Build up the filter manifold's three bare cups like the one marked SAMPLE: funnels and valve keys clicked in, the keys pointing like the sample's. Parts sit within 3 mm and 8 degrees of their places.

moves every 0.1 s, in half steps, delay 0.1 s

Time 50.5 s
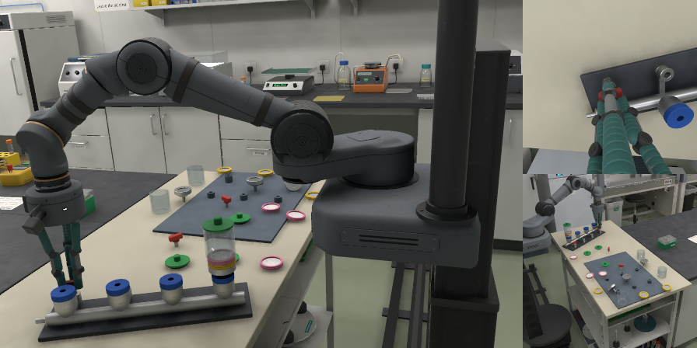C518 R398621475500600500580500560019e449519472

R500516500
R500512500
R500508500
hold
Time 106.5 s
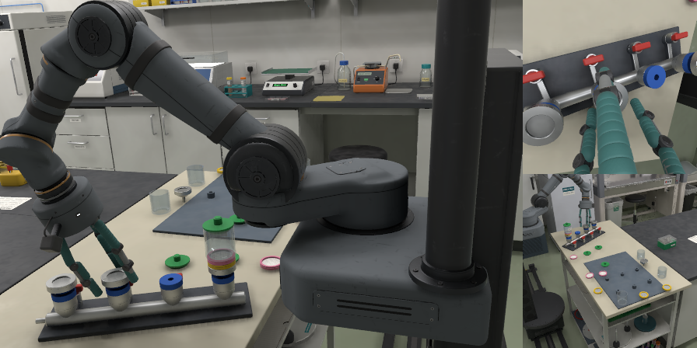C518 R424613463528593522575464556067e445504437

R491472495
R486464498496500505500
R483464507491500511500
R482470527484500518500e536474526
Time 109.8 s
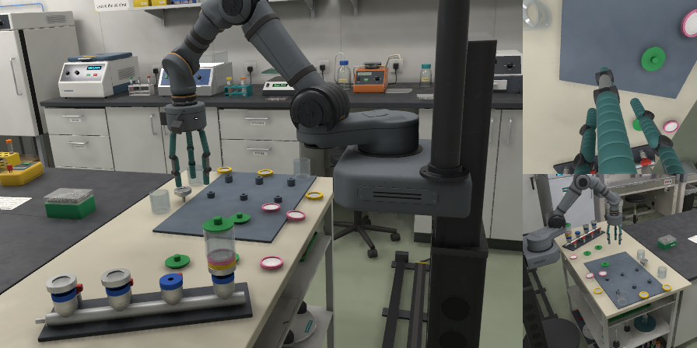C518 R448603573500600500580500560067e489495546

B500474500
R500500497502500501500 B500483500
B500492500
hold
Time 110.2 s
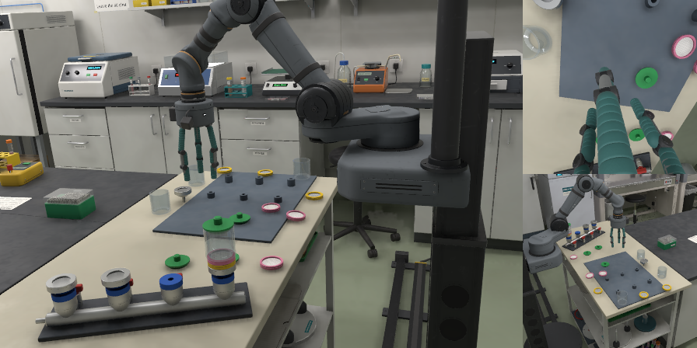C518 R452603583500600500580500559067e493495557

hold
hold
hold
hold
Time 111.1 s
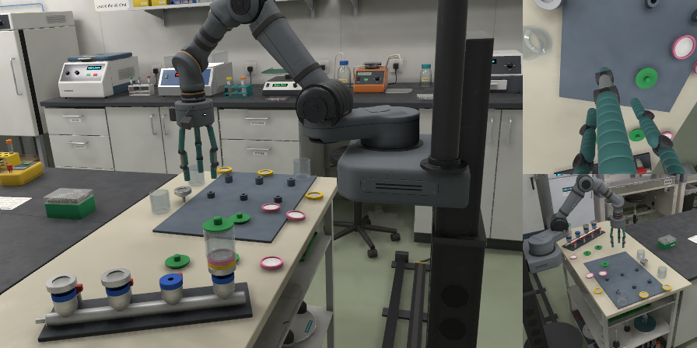C518 R451602583500600500580500560067e493494557

R467510562500506500500
R457528579500506500500
R453536587500508500500
R452540588499508502500
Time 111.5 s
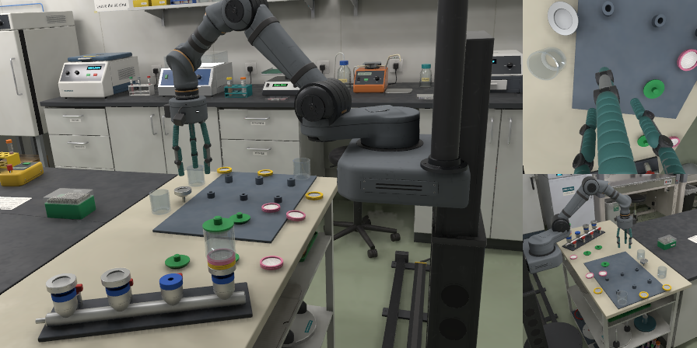C518 R444604597501600500583499556067e485503570

R453542587500506503500
R456544581500506503500
R458544575500506503500
R467542559502506501500
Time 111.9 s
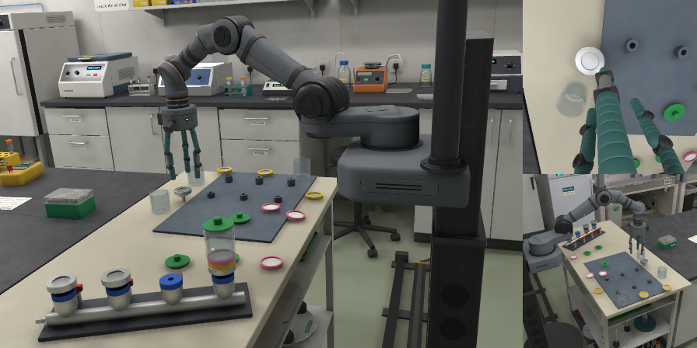C518 R436612613501600499586499552067e479515582

R479538540
R487530521502502504500
R493520508502502504500
R496510502
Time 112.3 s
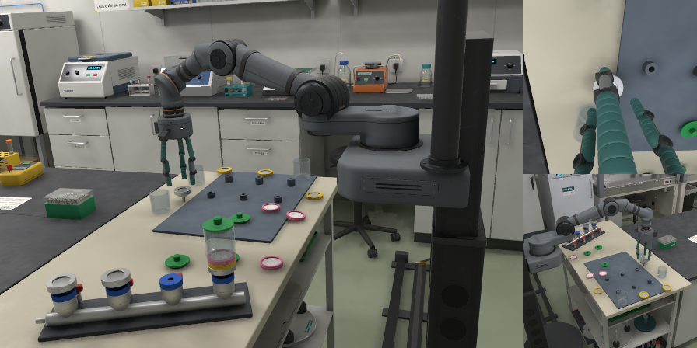C518 R431620622501600499587499549067e476527590

hold
R500500500
hold
hold
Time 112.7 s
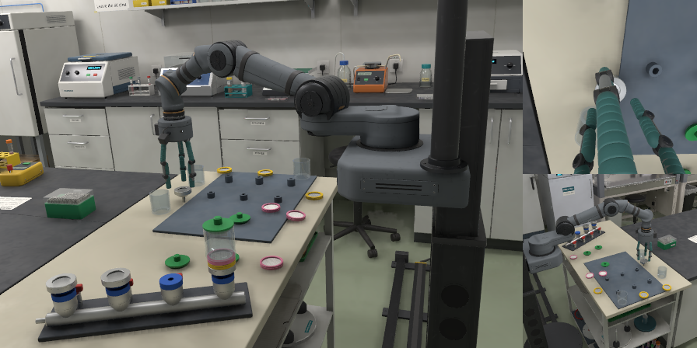C518 R431622623500600500587500549067e476528590

R500508500
R502518501
R502524501
R500524500
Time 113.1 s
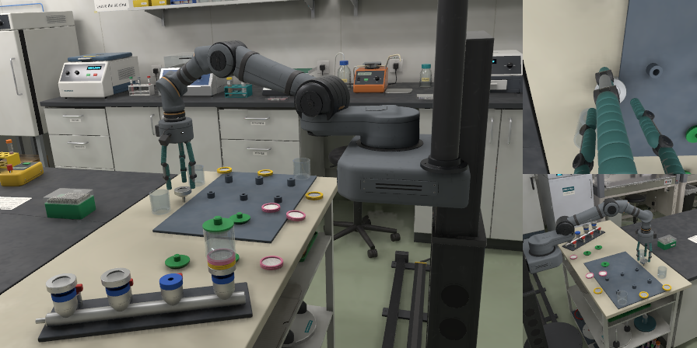C518 R431624623500600500587500549067e476529590

R498520499
R500514500
hold
hold
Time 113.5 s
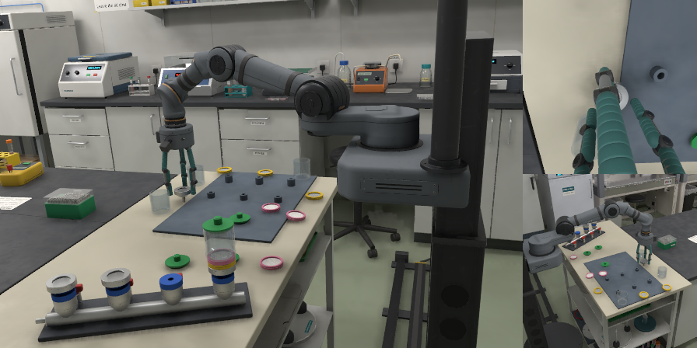C518 R431628623500600500587500549067e475531591

R500498500500500500477
R498500499
hold
hold
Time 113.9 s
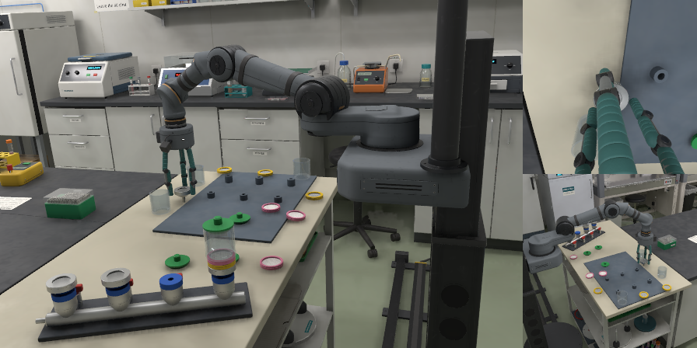C518 R431628623500600500587500549056e475531591

hold
hold
hold
hold
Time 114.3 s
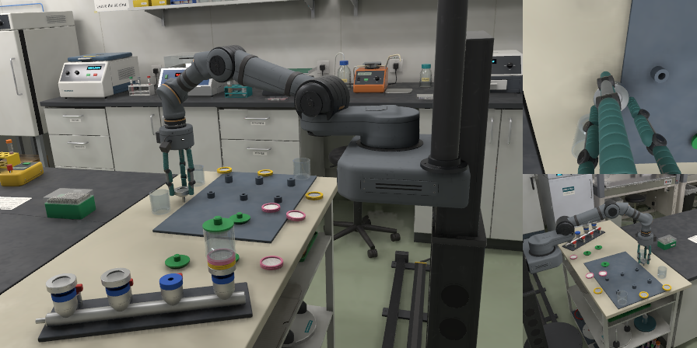C518 R431628623500600500587500549053e475531591

hold
hold
R502490501
R500478500
R501458498
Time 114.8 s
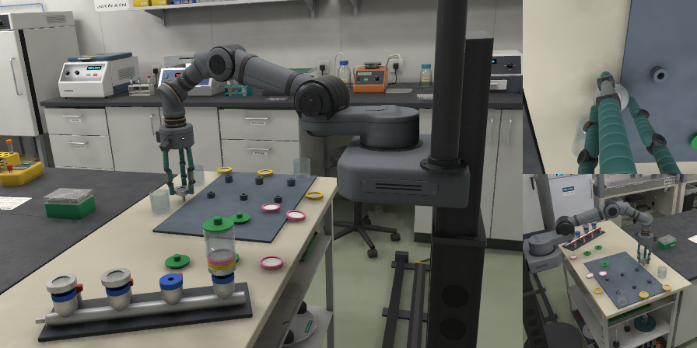C518 R431627623500600500587500549052e475531591

R501446496
R502454491
R501474487
R501490490
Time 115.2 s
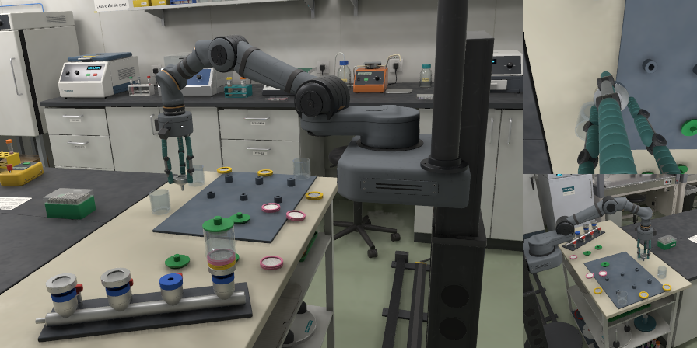C518 R431617621500600500587500549052e477524589

hold
hold
hold
R501488493500498500500
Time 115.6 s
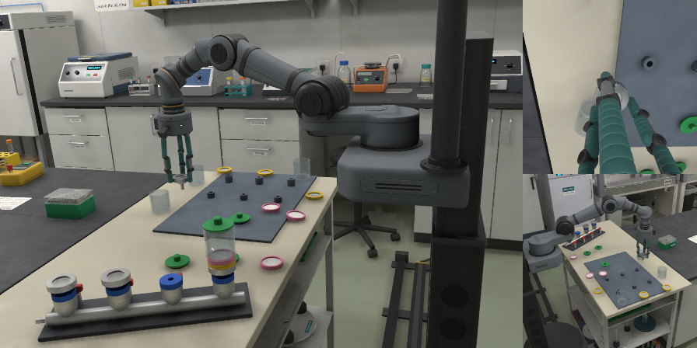C518 R431617621500600500587500549052e477524588

R503476479
R508470448500498500500
R510470419
R513472397501498498500
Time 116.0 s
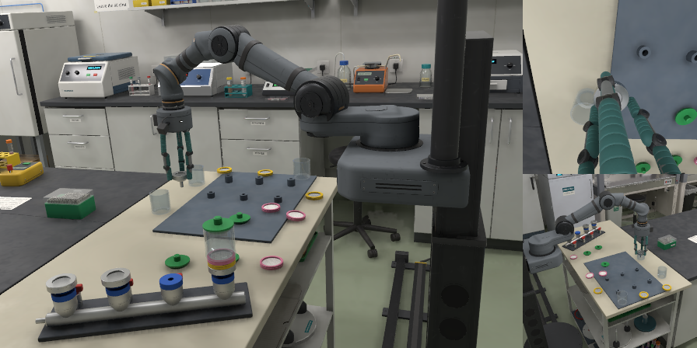C518 R432612613499600500587501550052e478518584

R515476388500496497500
R517480387
R517484390498498499500
R517484390498498499500
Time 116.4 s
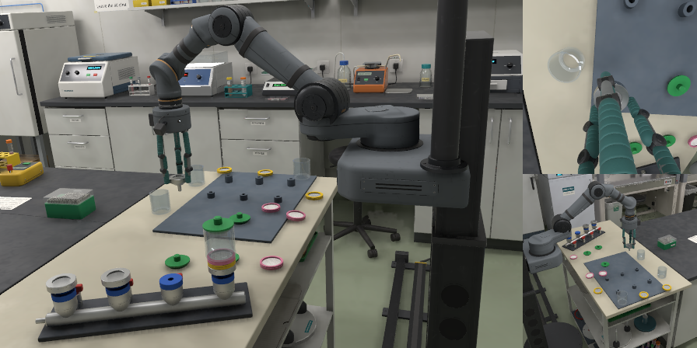C518 R435607590499600500586500551052e481507567

R515484386498498499500
R515484388500496497500
R515486388
R515486386498498499500e520484422
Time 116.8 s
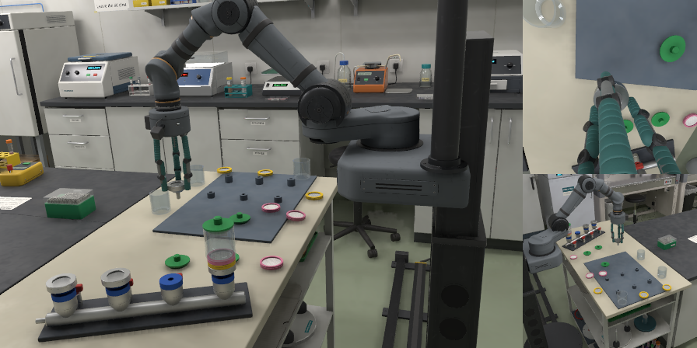C518 R438604565500600501585500553052e484499551

R514486387498496499500
R515486386
R515486388500496500500
R515488388
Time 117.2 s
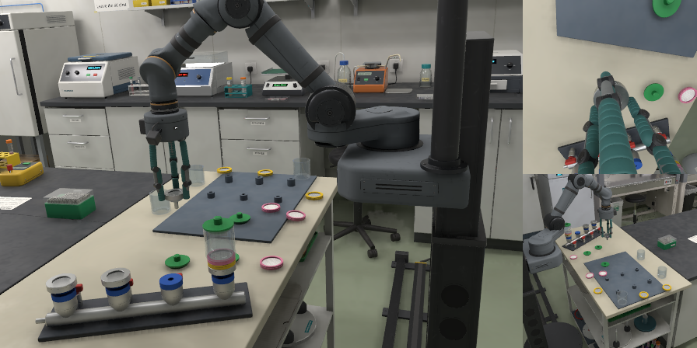C518 R441601538500600500583500555052e490495531

R517488387
R517488387498496499500
R515488388
R514488387
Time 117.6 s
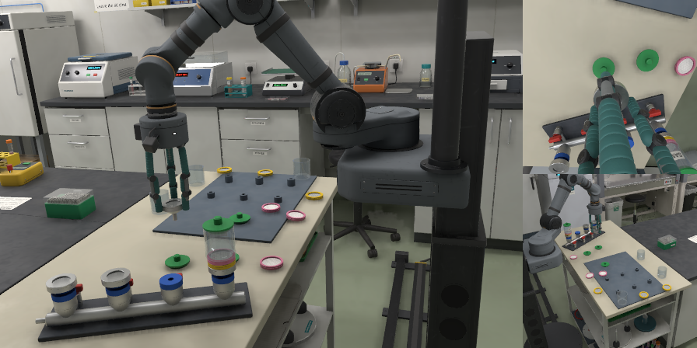C518 R444599516500600500582500557052e493494520

R514490387500496500500
R517492387
R515494388
R514496393497498500500
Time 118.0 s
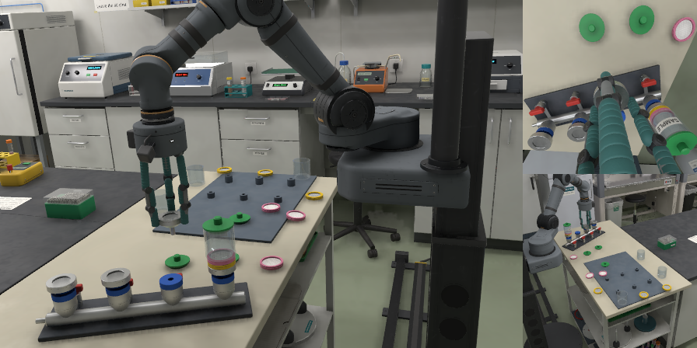C518 R446597492500600501581499558052e496495507

R513498403497496500500
R513504416
R509510429499498502500
R507520453
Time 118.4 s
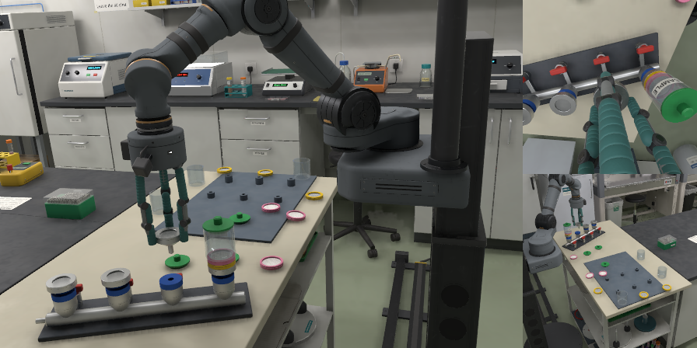C518 R449598472500600500580499560052e497498495

R502526473
R501524490
R498516499
R499508502500498500500
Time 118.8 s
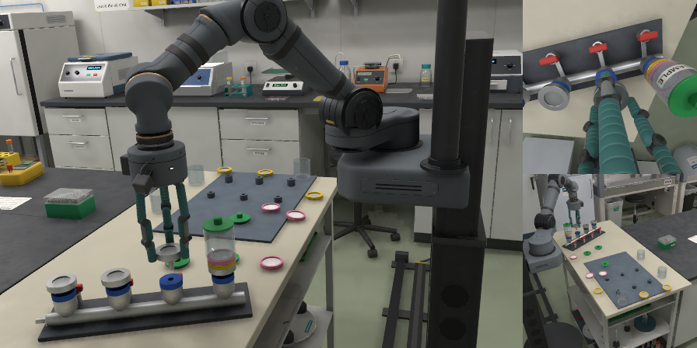C518 R449603467500600500580500560052e497502490

hold
R500498500500500500500
hold
hold
R497504503
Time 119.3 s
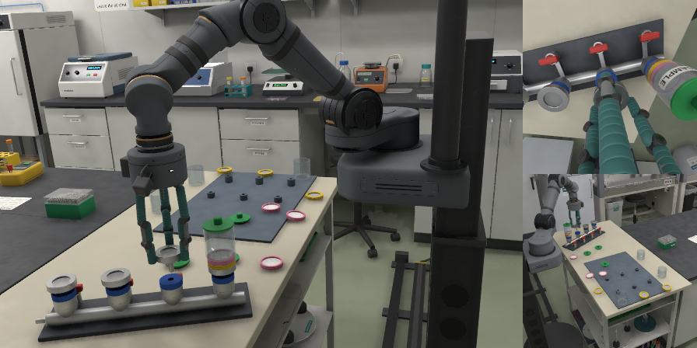C518 R449603467500600500580500560052e496502490

R493508505
R493508505
R497506503
hold
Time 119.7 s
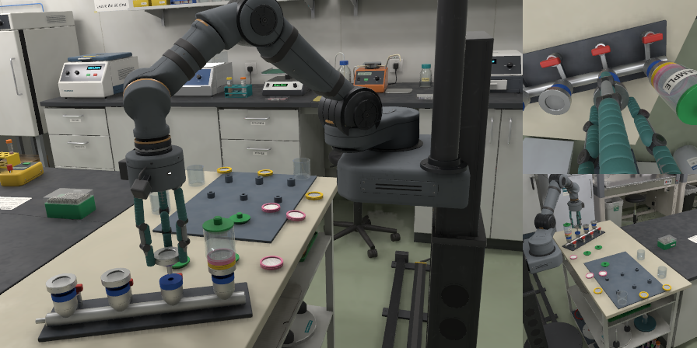C518 R448605467500600500580500560052e495503490

hold
hold
hold
R500504500
R501510498
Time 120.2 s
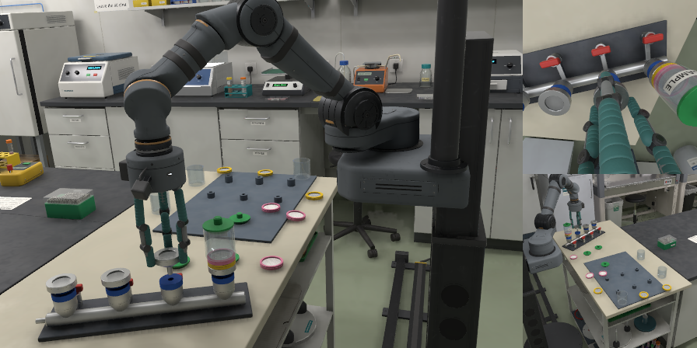C518 R448605467500600500580500560052e495503490

R501514498
R500512500
R500508500
R500506500
